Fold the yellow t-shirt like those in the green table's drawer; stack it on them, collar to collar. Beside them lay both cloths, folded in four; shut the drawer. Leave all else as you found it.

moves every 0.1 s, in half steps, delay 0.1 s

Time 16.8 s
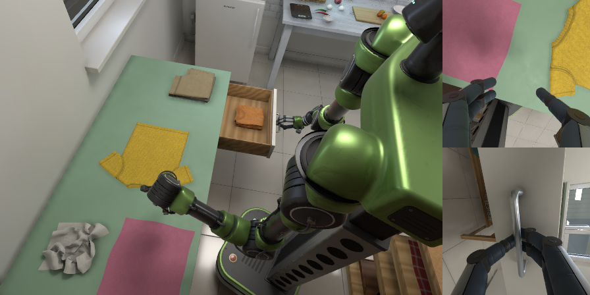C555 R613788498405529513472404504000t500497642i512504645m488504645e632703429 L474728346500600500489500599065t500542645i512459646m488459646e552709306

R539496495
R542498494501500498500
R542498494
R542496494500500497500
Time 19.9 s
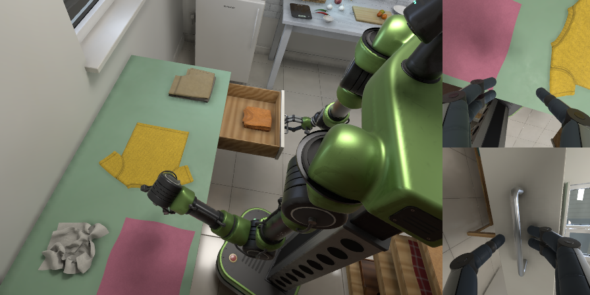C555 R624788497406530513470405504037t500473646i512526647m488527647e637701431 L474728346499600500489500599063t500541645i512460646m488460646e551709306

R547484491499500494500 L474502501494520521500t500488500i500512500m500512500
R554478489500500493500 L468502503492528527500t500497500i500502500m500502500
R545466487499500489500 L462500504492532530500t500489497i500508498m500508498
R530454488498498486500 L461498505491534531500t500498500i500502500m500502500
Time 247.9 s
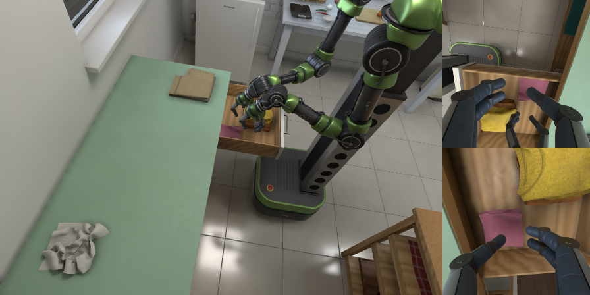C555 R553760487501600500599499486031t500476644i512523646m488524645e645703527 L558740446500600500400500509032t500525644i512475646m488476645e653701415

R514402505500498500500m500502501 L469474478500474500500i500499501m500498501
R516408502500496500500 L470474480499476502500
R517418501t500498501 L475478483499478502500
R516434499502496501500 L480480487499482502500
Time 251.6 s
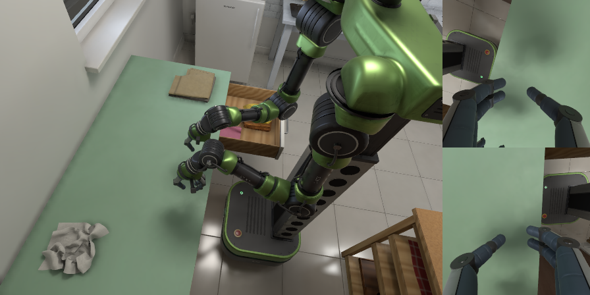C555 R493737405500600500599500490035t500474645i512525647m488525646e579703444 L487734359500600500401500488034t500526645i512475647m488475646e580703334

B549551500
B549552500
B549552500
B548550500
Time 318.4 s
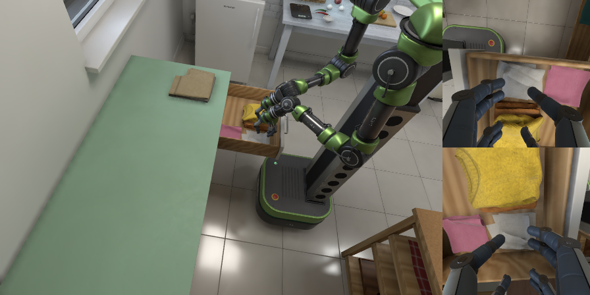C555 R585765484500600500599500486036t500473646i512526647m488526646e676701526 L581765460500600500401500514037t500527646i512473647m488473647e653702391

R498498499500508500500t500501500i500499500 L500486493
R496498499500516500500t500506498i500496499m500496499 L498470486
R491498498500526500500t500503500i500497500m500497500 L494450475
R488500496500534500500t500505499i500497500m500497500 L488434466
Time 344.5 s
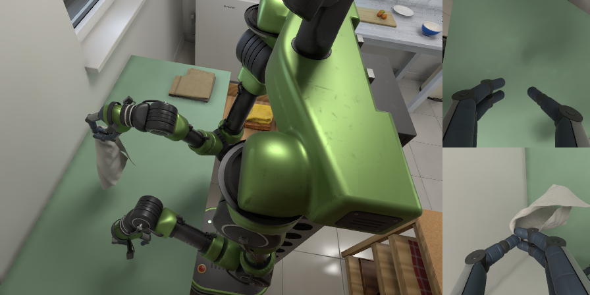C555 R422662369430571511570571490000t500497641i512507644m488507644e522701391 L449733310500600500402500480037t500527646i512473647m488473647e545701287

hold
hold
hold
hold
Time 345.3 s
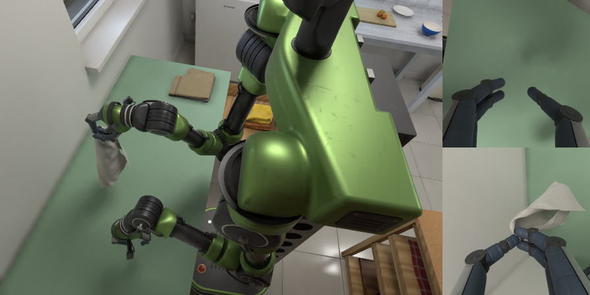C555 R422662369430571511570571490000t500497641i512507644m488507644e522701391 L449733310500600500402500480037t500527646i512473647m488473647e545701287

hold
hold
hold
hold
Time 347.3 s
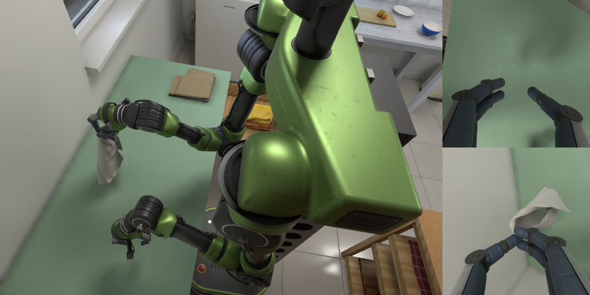C555 R417680386441579515577561481000t500497641i512507644m488507644e526702398 L449733310500600500402500480037t500527646i512473647m488473647e545701287

R510554579496516489500
R511558574496516489500
R512558573494516488500
R512562570495516486500
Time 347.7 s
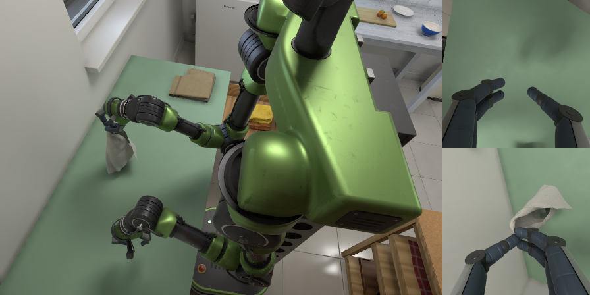C555 R418689399448583518579555473000t500497641i512507644m488507644e530703400 L449733310500600500402500480037t500527646i512473647m488473647e545701287

R512562570495516486500
R512564570495516486500
R512564570495516486500
R510564569495516486500
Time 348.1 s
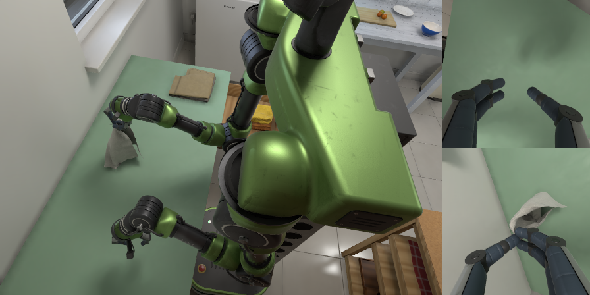C555 R420700410456588519580548464000t500497641i512507644m488507644e533703402 L449733310500600500402500480037t500527646i512473647m488473647e545701287

R509564567494516488500
R511566564494516488500
R511570561493514487500
R513572558493514487500
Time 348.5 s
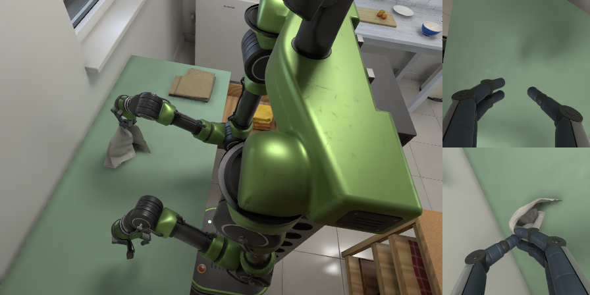C555 R421710420464591520580541456000t500496641i512507644m488507644e534703403 L449733310500600500402500480037t500527646i512473647m488473647e545701287

R512574557493514487500
R513576555493514487500
R513576555493514487500
R513576555493514487500
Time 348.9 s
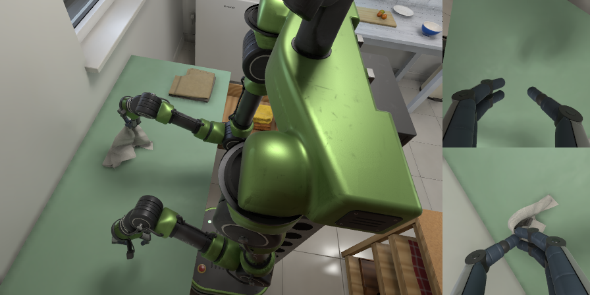C555 R423722430472594518579533448000t500496641i512507644m488507644e534703404 L449733310500600500402500480037t500527646i512473647m488473647e545701287

R513576555491514488500
R513578553491514488500
R512578550490514487500
R512580547488512486500
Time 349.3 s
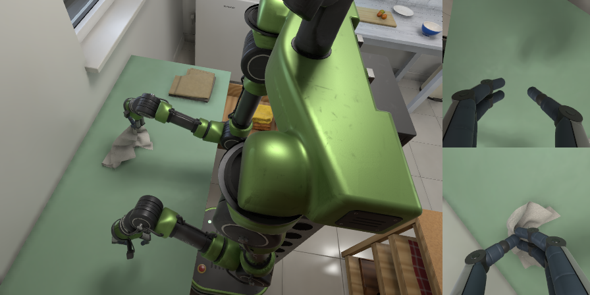C555 R425735438481597515577525441000t500496641i512507644m488507644e532703404 L449733310500600500402500480037t500527646i512473647m488473647e545701287

R511580544488512486500
R513576543488510486500
R512568537490510487500
R510552530492508491500
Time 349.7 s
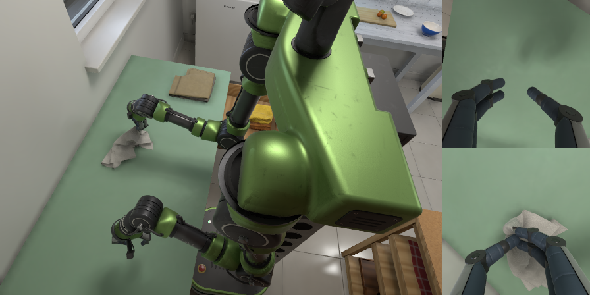C555 R427748445489599509574514435000t500496641i512507644m488506644e529702406 L449733310500600500402500480037t500527646i512473647m488473647e545701287

R507540520493506492500
R505524514
hold
hold
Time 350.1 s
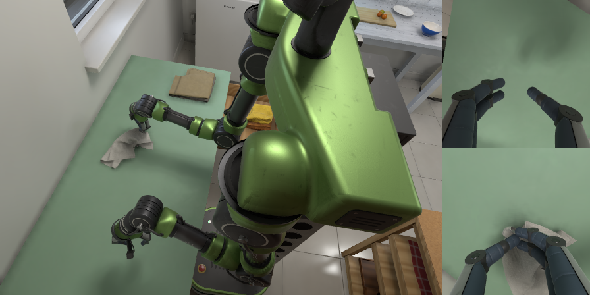C555 R428755449494600506573509432000t500496641i512507644m488506644e526702407 L449733310500600500402500480037t500527646i512473647m488473647e545701287

hold
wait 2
R501498506500502500500 L501498516500502500500t500497500i500503500m500503500
R498498516 L497498533t500497499i500503499m500503499
R497500530500506500500 L492500560500506500500t500491497i500507498m500507498
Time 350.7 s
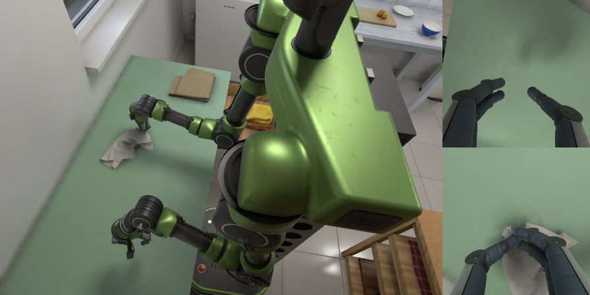C555 R428755449494600506572509431000t500496641i512507644m488506644e526702408 L449733311500600500402500481035t500526645i512474647m488475647e544701287

R494500541500506500500 L488500581500508500500t500497499i500503499m500503499
R493502548500508500500 L485500595500508500500t500492498i500507499m500507499
R492500550502508501500 L486498600500510500500t500500501i500500501m500500501
R493500552502508501500 L485498602502510501500t500493499i500505499m500505499
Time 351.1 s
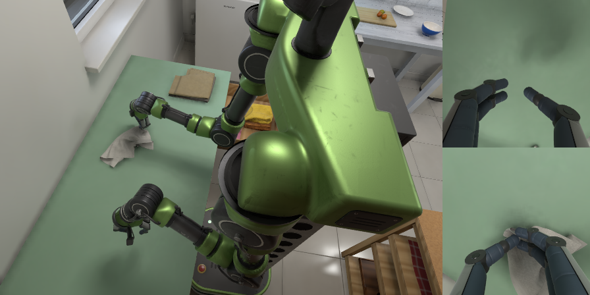C555 R427755455494600506570508429000t500496641i512507644m488506644e523701410 L446733323500600500401500484022t500519644i512480645m488480645e536702288

R494500551502508501500 L488498601502510501500t500504502i500497501m500497501
R491498551500508500500 L488498601503508500500
R492500550500508500500 L488498601501508498500t500506502
R491500551500508500500 L488498601500510500500
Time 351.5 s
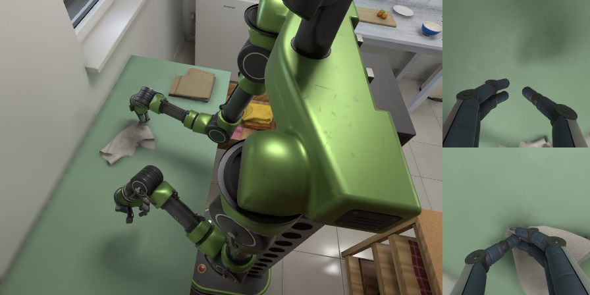C555 R425755464494600506567509426000t500496641i512507644m488506644e519700413 L444733340500600500401500489025t500521645i512479646m488479646e526703293

R494500551500508500500 L486500603500510500500
R494500551500508500500 L488500601500510500500
R492498550502508501500 L488498601503508500500
R493500545502508501500 L489500600503510500500
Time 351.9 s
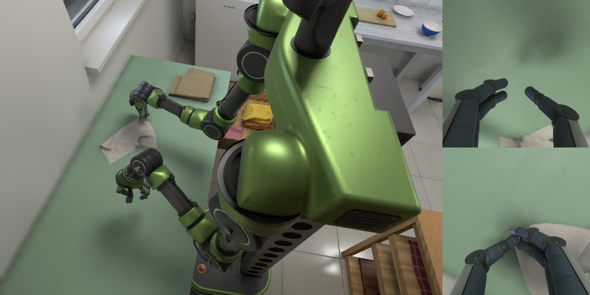C555 R424756472495600506563508423000t500496641i512507644m488506644e515699416 L442734356500600499400500495028t500523646i512478646m488478646e518703301

R494498541502508501500 L489502600502510501500
R496500532500506500500 L490504601500512500500
R497498523 L490504601500512500500
R499498514500502500500 L492506600502514501500
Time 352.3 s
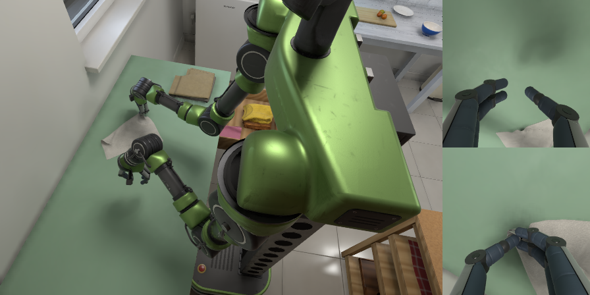C555 R422756479495600507560509421000t500496641i512507644m488506644e512697419 L440734372500600500400500500028t500523646i512478646m488478646e511700311

L492506600502514501500
L492508600502514501500
L492508600503512500500
L494508594503510500500
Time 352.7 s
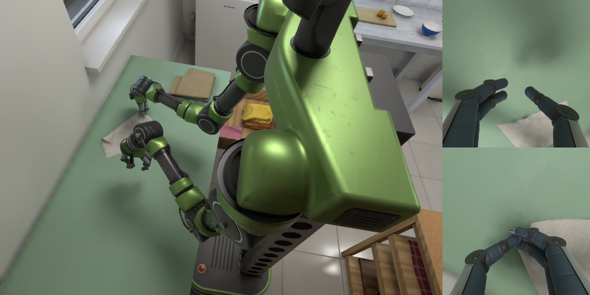C555 R422756480495600507560509420000t500496641i512507644m488506644e511697419 L438736389500600499400500508028t500523646i512478646m488478646e505697321

L495506582503510500500
L496504565500508500500
L496504548500506500500
L499502527
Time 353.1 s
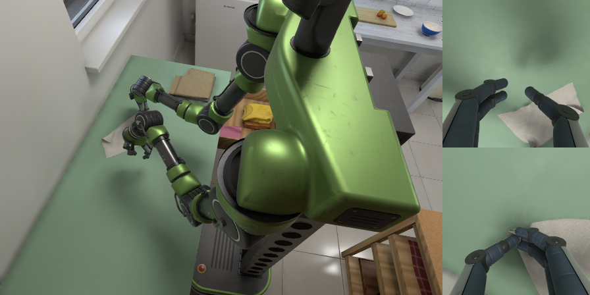C555 R422756480495600507560509420000t500496641i512507644m488506644e511697419 L437737402501600500401501513028t500523646i512478646m488478646e502693329

L500500513502502501500
hold
hold
hold
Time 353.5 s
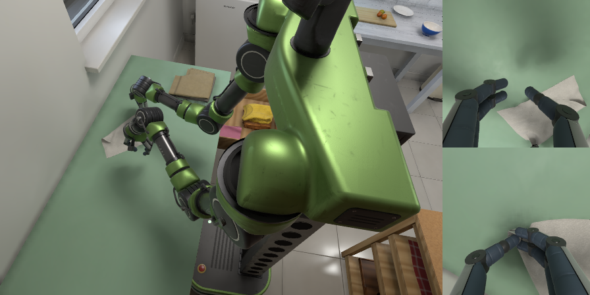C555 R422756480495600507560509420000t500496641i512507644m488506644e511697419 L436737405500600500401500514028t500523646i512478646m488478646e501692330

hold
hold
hold
L501498496
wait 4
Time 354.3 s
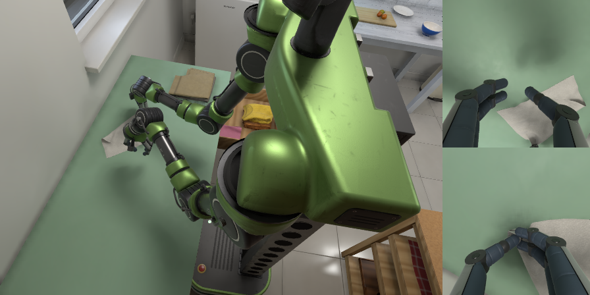C555 R422756480495600507560509420000t500496641i512507644m488506644e511697419 L436737404500600500401500514028t500523646i512478646m488478646e501692330

hold
R501498496 L502498494 B500499500
R500498493 L502498491 B500497500
R500498490 L501498488 B500496500
R500498487 L501500488 B500495500
R501498483 L499500484 B500494500
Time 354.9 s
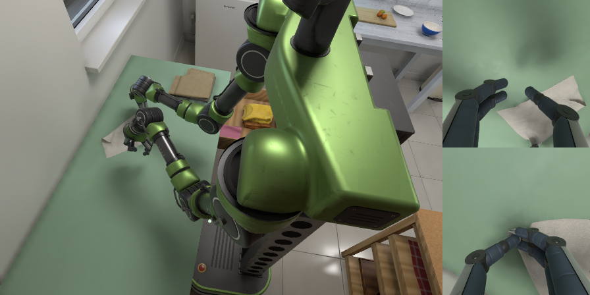C555 R422756480495600507560509420000t500496641i512507644m488506644e512697420 L436737405500600500401500514028t500523646i512478646m488478646e502693331

R499498479 L499498482 B500492500
R500498477 L497498478 B500491500
R499498474 L499498474 B500490499
R499498472 L498500470 B500489499
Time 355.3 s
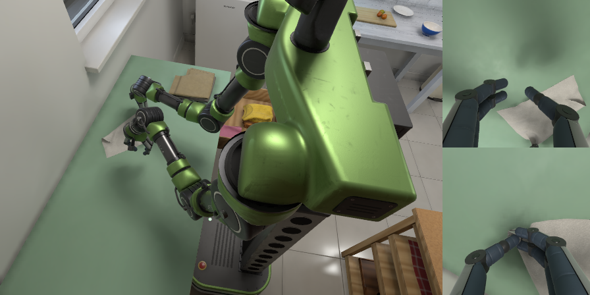C555 R422756481495600507560509420000t500496641i512507644m488506644e513697423 L436737405500600500401500514028t500523646i512478646m488478646e503694332

R497498468 L497498468 B500488500
R496498466 L497498465 B500487500
R495498464 L497498465 B500486500
R496498462 L498500463 B500485499
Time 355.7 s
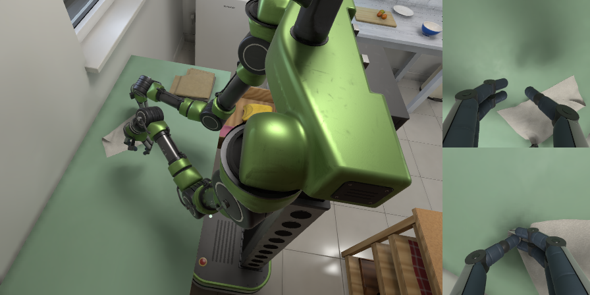C555 R423756481495600507560509420000t500496641i512507644m488506644e514698426 L437737405500600500401500515028t500523646i512478646m488478646e505695334

R498498460 L498498460 B500485500
R496498459 L496498459 B500484499
R496498456 L497498455 B500484500
R494498455 L495498454 B500483499
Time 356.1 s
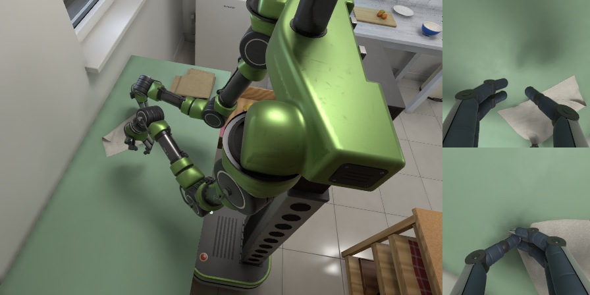C555 R423756482495600507559509420000t500496641i512507644m488506644e516699430 L437737406500600500401500515028t500523646i512478646m488478646e507697336

R495498454 L495498454 B501483500
R495498454 L495500454 B501482499
R494498452 L494500455 B500482500
R494498452 L494500452 B500482500
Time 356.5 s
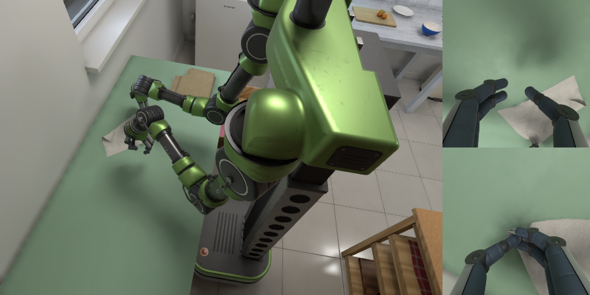C555 R423756482495600507559509420000t500496641i512507644m488506644e518699436 L437737406500600500401500515028t500523646i512478646m488478646e509699339

R495496454 L497498452 B500482500
R497498452 L497498452 B500482499
R495498454 L497500452 B500482499
R495498454 L495498454 B500483499
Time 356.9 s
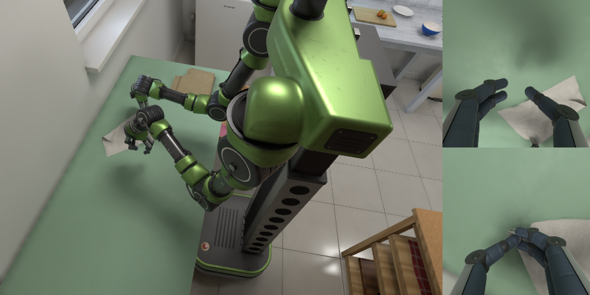C555 R423756482495600507559509420000t500496641i512507644m488506644e520699441 L437737406500600500401500515028t500523646i512478646m488478646e512700342

R494498455 L495498454 B500483500
R494498455 L496498456 B500484500
R496498456 L497498458 B501484500
R496498459 L496500459 B501485499
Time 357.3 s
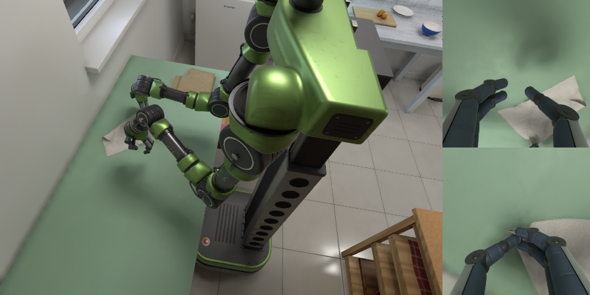C555 R423756482495600507559509420000t500496641i512507644m488506644e521700446 L437737406500600500401500515028t500523646i512478646m488478646e515701345

R495498461 L496500462 B500485499
R495498464 L495500464 B500486500
R497498465 L498498466 B500487500
R499498469 L497498468 B500489500
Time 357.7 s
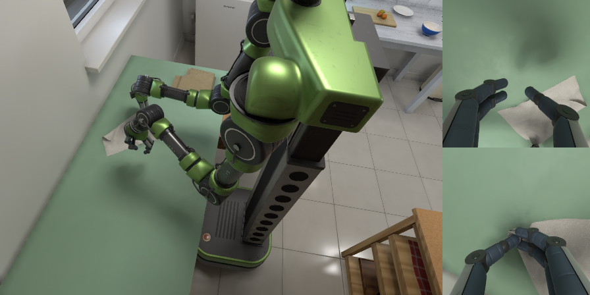C555 R423756482495600507559509420000t500496641i512507644m488506644e522700450 L437737407500600500401500515028t500523646i512478646m488478646e518702348

R498498470 L496498469 B500490499
R498498473 L498500473 B500490500
R498498476 L498498476500498500500 B500491500
R497498480 L500500480 B500493500
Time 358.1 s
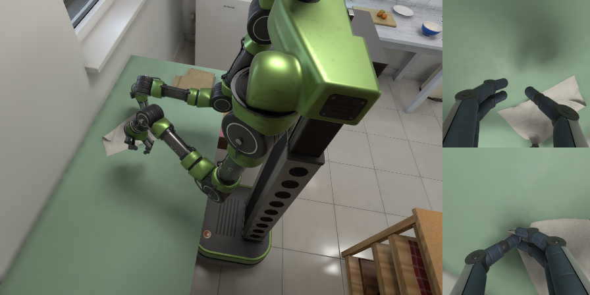C555 R423756482495600507559509420000t500496641i512507644m488506644e522700454 L437737406500600500401500515028t500523646i512478646m488478646e520702351

R499498482 L501498483 B500494500
R499498484 L499500484 B500495500
R500498487 L500498487 B500496500
hold
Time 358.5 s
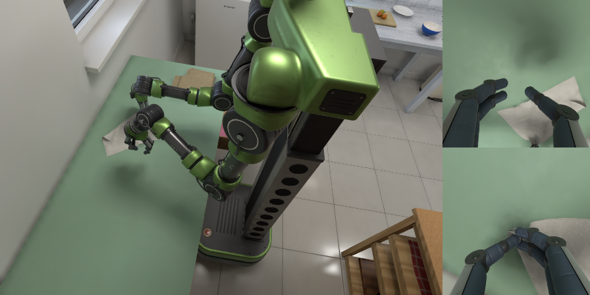C555 R423756482495600507559509420000t500496641i512507644m488506644e522700455 L437737406500600500401500514028t500523646i512478646m488478646e521702352

hold
hold
R501498498500496500500 L507500513
R503498500500490500500 L511502531500502500500
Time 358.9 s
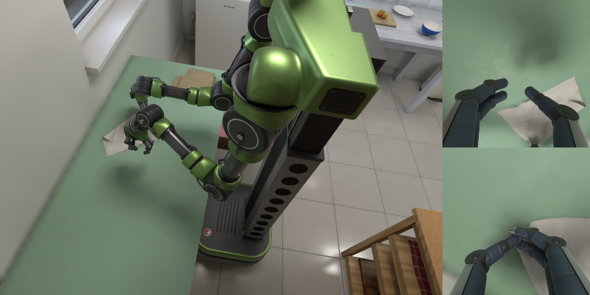C555 R423756481495600507559509420000t500496641i512507644m488506644e522700455 L437737406500600500401500514028t500523646i512478646m488478646e521702352

R503498500500484500500 L520506556
R503498500500478500500 L524510574500504500500
R503498500500474500500 L528512582500504500500
R503498500500472500500 L528516585501506498500
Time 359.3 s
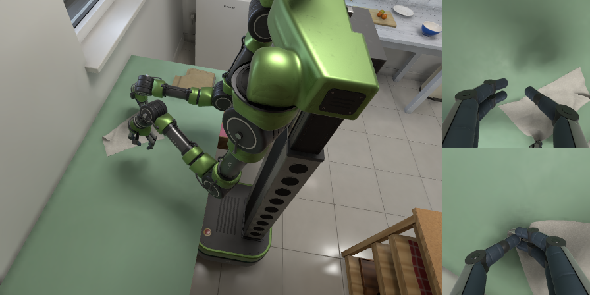C555 R423756481494600506567509427000t500496641i512507644m488506644e524700455 L440739416500600500401500516028t500523646i512478646m488478646e519702356

R503498500500472500500 L528516582
R501498498502474501500 L526518578501504498500
R501498498502476501500 L524518574500504500500
R501498498502478501500 L522522570500506500500
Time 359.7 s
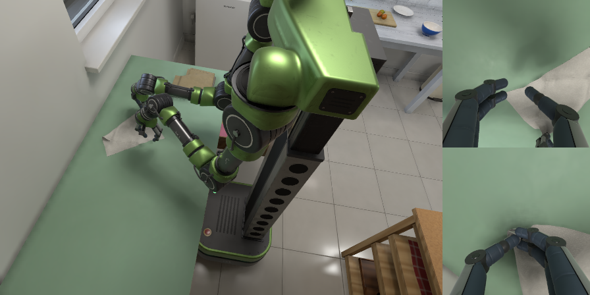C555 R423756481493600506577509437000t500496641i512507644m488506644e526701456 L444742429501600500402501518028t500523646i512478646m488478646e516700361

R503498500500482500500 L520524566
R503498500500486500500 L518528559501504498500
L513536548
L510544533
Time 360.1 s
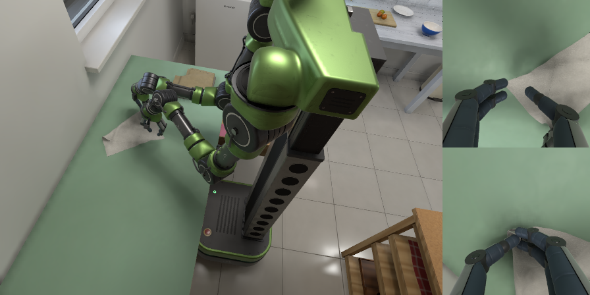C555 R423756482493600505583509444000t500496641i512507644m488506644e527701456 L447746439501600500402501521028t500523646i512478646m488478646e514699367

R501498498499498502500 L507544520
L503536512
L504524505
L503512502
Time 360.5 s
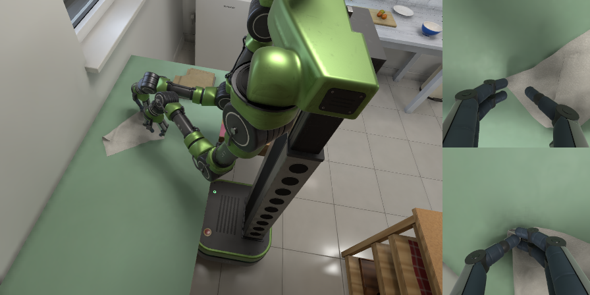C555 R423756482492600505583509445000t500496641i512507644m488506644e528701456 L447753442502600500402502521028t500523646i512478646m488478646e514698368

hold
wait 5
R501498496
hold
hold
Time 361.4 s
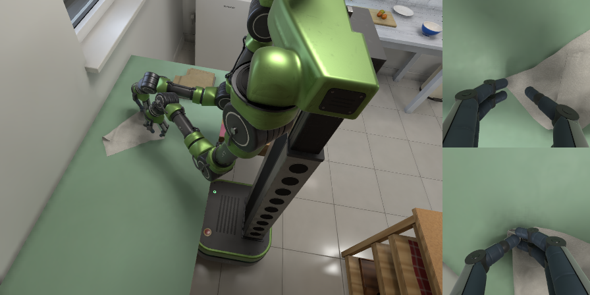C555 R423756481492600505583509445000t500496641i512507644m488506644e528701456 L447753442502600500402502521028t500523646i512478646m488478646e514698368

hold
hold
L500502500500502500500
L499508502
L498516503500504500500
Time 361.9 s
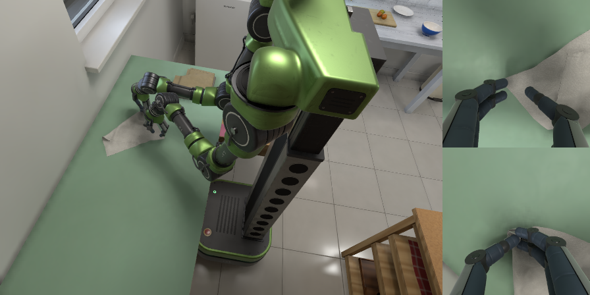C555 R423756481492600505583509445000t500496641i512507644m488506644e528701456 L447754443502600500402502522028t500523646i512478646m488478646e514698368

L496522505499504502500
L496524505499504502500
L496524505500504503500
L499520502502504501500
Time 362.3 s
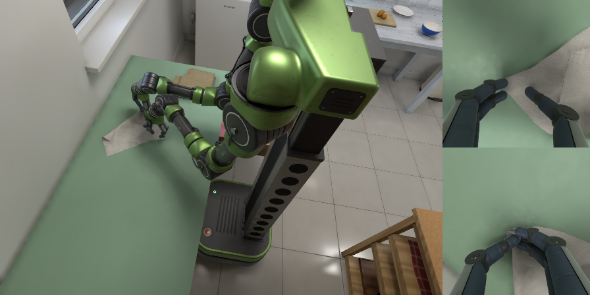C555 R423756481492600505583509445000t500496641i512507644m488506644e528701456 L446757444501600499403501524028t500523646i512478646m488478646e513698369

L500518500
L501514498
L501510498
hold
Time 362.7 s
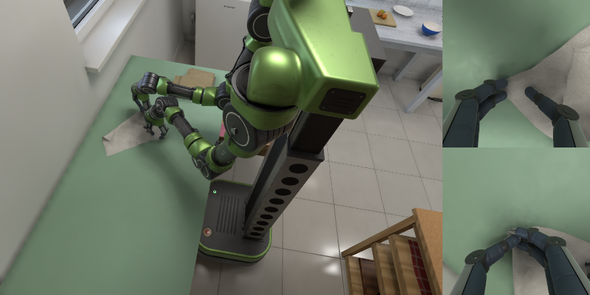C555 R423756481492600505583509445000t500496641i512507644m488506644e528701456 L446760444501600500403501525027t500522645i512478646m488478646e513698369

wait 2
Lt500497500i500502500m500502500
Lt500491497i500507498m500507498
Lt500485495i500511497m500511497
Lt500486495i500511497m500511497
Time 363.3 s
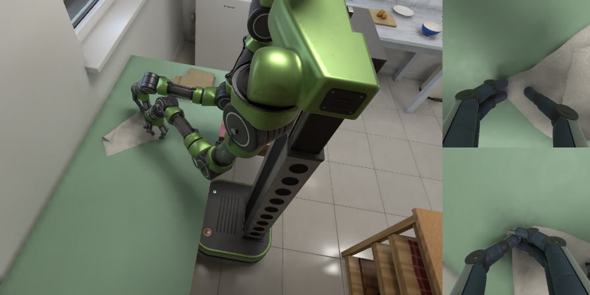C555 R423756481492600505583509445000t500496641i512507644m488506644e527701456 L446760444501600500403501525019t500518644i512481646m488481646e513698369

Lt500494498i500506499m500506499
Lt500511504i500492503m500492503
Lt500511505i500491504m500491504
Lt500509504i500490504m500490504
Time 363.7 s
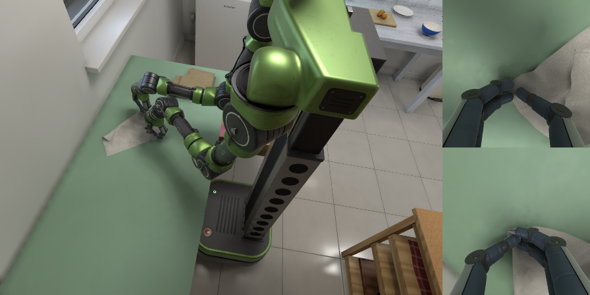C555 R423756481492600505583509445000t500496641i512507644m488506644e528701456 L446760444501600500403501525010t500513643i512486645m488486645e513698369

Lt500500501i500499501m500499501
Lt500493497i500506498m500506498
Lt500487494i500511496m500511496
Lt500489496i500509497
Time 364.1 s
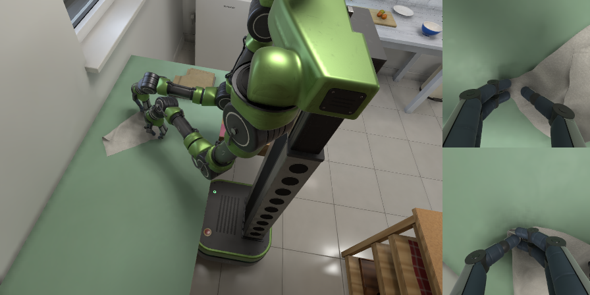C555 R423756481492600505583509445000t500496641i512507644m488506644e528701456 L446760444501600500403501525010t500513643i512486645m488486645e513698369

Lt500488495i500510497m500511497
Lm500507498
Lt500509505i500494503m500494503
Lt500504503i500498502m500498502
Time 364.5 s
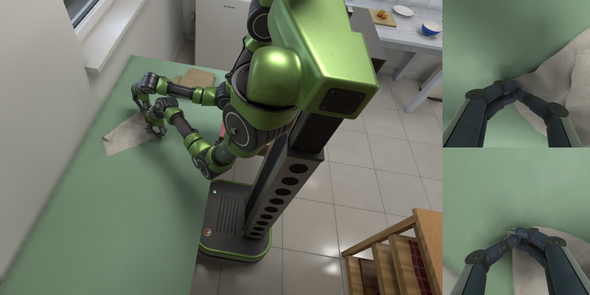C555 R423756481492600505583509445000t500496641i512507644m488506644e528701456 L446761444501600500403501525000t500503639i512494643m488495643e513698369

Lt500509505i500494503m500494503
Lt500499500i500501500m500501500
Lt500491496i500507498m500507498
Lt500485492i500512495m500512495
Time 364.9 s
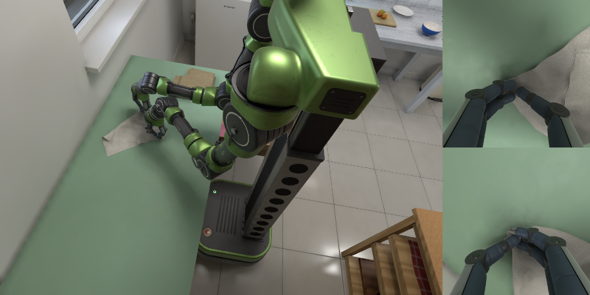C555 R423756481492600505583509445000t500496641i512507644m488506644e528701456 L446760444501600500403501525000t500508643i512492644m488492644e513698369

Lt500486493
Li500509496m500510496
hold
Lt500505505i500498503m500498503
Lm500499503
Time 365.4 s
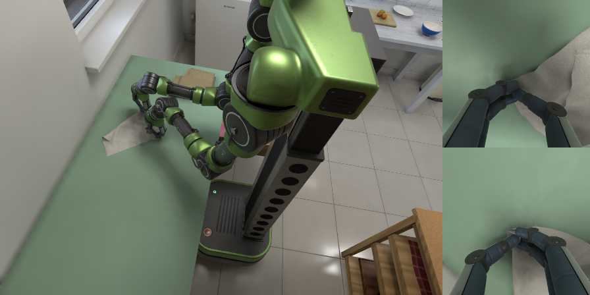C555 R423756481492600505583509445000t500496641i512507644m488506644e528701456 L446760444501600500403501525000t500503641i512496644m488497644e513698369

L501500498t500503504i500499503
Lt500499502i500501502m500502502
Lt500498501i500503501m500503501
Lt500497501i500504501
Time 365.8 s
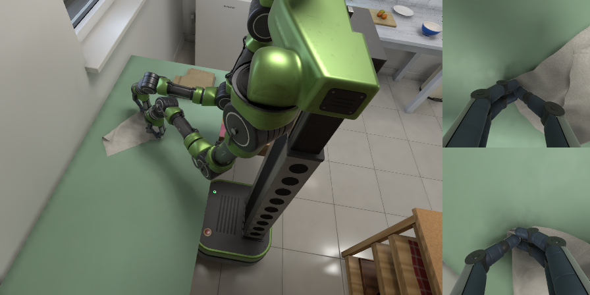C555 R423756481492600505583509445000t500496641i512507644m488506644e528701456 L446760444501600500403501525000t500505645i512496647m488497647e513698369

Lt500496498i500504498m500504498
Lt500487493i500510495m500511495
Lt500480488i500516491m500517491
Lt500479488i500517491m500517491
